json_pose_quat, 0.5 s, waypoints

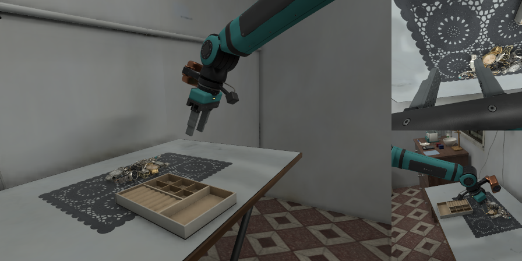R 508 -773 119, 30 -25 -92, 62 78 -1, 52. Camera 600 -80 234, -13 -98 -17, -99 14 -5
{"arm": {"position": [0.508, -0.773, 0.119], "rotation": [0.187, 0.321, 0.926, -0.072], "gripper": 0.052}}

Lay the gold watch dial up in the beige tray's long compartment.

{"arm": {"position": [0.553, -0.795, 0.105], "rotation": [0.209, 0.353, 0.909, -0.080], "gripper": 0.049}}
